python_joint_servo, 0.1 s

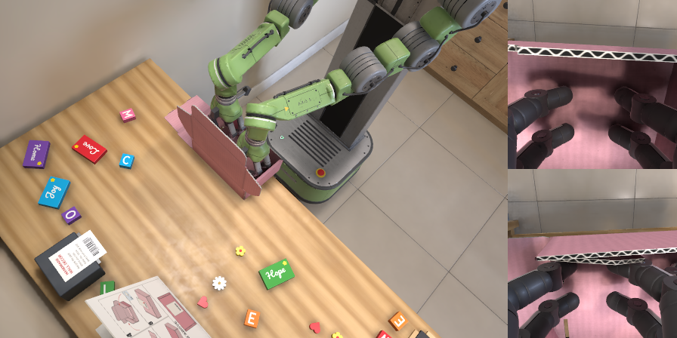R joints -9 19 54 21 45 -115 -42, 603 -88 37, -1 12 -99, 1 99 12, 24, tips 18 -20 146, 18 20 146, -18 20 146, -18 -20 146. L joints -17 34 36 19 34 -108 -38, 625 33 16, 1 0 -100, -2 100 0, 34, tips 19 26 145, 18 -25 145, -18 -24 145, -18 23 145. Torso joints 703. Base. Camera 1129 355 1140, -40 -24 -89, -70 70 13
right.servo_j([-0.149, 0.329, 0.951, 0.371, 0.789, -2.012, -0.738])
right.gripper.move(0.024)
right.move_thumb(0.018, -0.020, 0.146)
right.move_index(0.018, 0.020, 0.146)
right.move_middle(-0.018, 0.020, 0.146)
right.move_ring(-0.018, -0.020, 0.146)
left.servo_j([-0.294, 0.595, 0.631, 0.329, 0.596, -1.880, -0.655])
left.gripper.move(0.034)
left.move_thumb(0.019, 0.026, 0.145)
left.move_index(0.018, -0.025, 0.145)
left.move_middle(-0.018, -0.024, 0.145)
left.move_ring(-0.018, 0.023, 0.145)
torso.move(0.703)
base.move(0.000, 0.000, 0.000)

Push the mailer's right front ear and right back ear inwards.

right.servo_j([-0.067, 0.313, 0.962, 0.379, 0.803, -2.035, -0.807])
right.move_thumb(0.018, -0.020, 0.147)
right.move_index(0.018, 0.020, 0.147)
right.move_ring(-0.018, -0.020, 0.147)
left.servo_j([-0.293, 0.600, 0.585, 0.330, 0.579, -1.835, -0.680])
left.gripper.move(0.041)
left.move_thumb(0.018, 0.028, 0.147)
left.move_index(0.018, -0.028, 0.146)
left.move_middle(-0.018, -0.028, 0.147)
left.move_ring(-0.018, 0.028, 0.147)
torso.move(0.702)
